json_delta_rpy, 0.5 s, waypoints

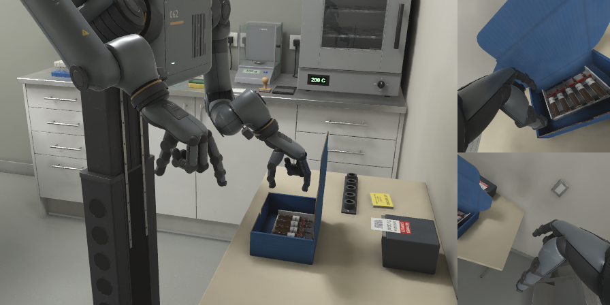R 354 -388 281, 0 0 -100, 100 0 0, 71, tips 17 -13 122, 29 105 124, 6 44 75, -13 40 67. L 398 32 110, 2 0 -100, -95 -31 -2, 43, tips 17 -6 124, 27 -87 125, 6 -44 74, -13 -40 66. Base. Camera 757 -1067 613, -41 85 -35, 90 44 1

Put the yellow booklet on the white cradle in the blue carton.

{"right": {"position": {"x": 0.0, "y": -0.1, "z": -0.1}, "grip": 0.73, "thumb": {"thumb_x": 0.0, "thumb_y": 0.3, "thumb_z": 0.1}, "index": {"index_x": 0.1, "index_y": 0.1, "index_z": 0.0}, "middle": {"middle_x": 0.0, "middle_y": 0.0, "middle_z": -0.1}, "ring": {"ring_x": 0.1, "ring_y": 0.0, "ring_z": -0.1}}, "left": {"position": {"x": 9.6, "y": 125.5, "z": -40.2}, "rotation": {"roll": -4.1, "pitch": -0.5, "yaw": 1.3}, "grip": 0.49, "thumb": {"thumb_x": 0.0, "thumb_y": 3.3, "thumb_z": -0.3}, "index": {"index_x": 0.1, "index_y": -2.3, "index_z": -0.6}, "middle": {"middle_x": 0.0, "middle_y": -0.4, "middle_z": 0.2}, "ring": {"ring_x": -0.2, "ring_y": 0.3, "ring_z": 0.2}}}
